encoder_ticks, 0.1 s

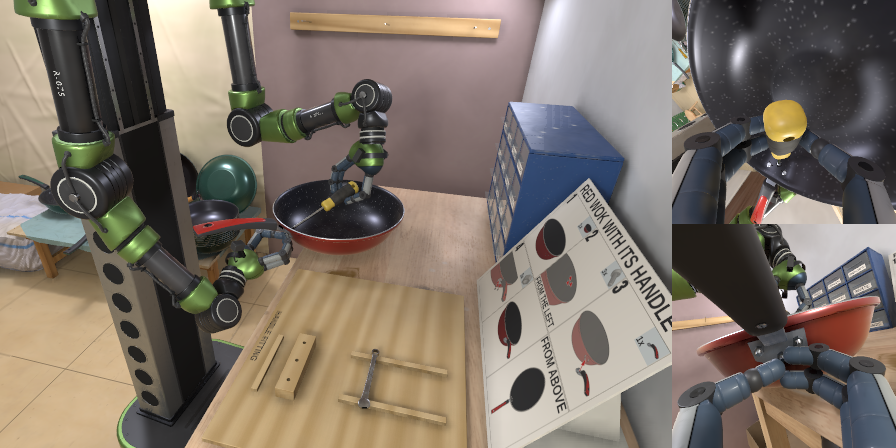R joints -14 -13 54 110 -103 -53, 292 23 929, 55 76 35, 83 -52 -19, 0, tips 0 -8 128, 12 8 131, -12 3 128. L joints -4 -2 116 -161 101 -10, 387 147 997, -46 -7 -89, 81 -44 -39, 25, tips 0 21 144, 12 -21 145, -12 -21 146. Torso joints 753. Base. Camera 679 -742 1439, -29 82 -49, 94 34 2
1888,1905,2658,3303,879,1448,0,0,-8,128,12,8,131,-12,3,128,1997,2022,3369,217,3200,1938,25,0,21,144,12,-21,145,-12,-21,146,753,0,0,2048

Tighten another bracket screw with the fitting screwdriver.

1887,1904,2661,3302,881,1450,0,0,-2,125,12,0,126,-12,2,127,1997,2022,3369,218,3201,1938,10,0,-5,132,12,1,137,-12,2,137,754,0,0,2048
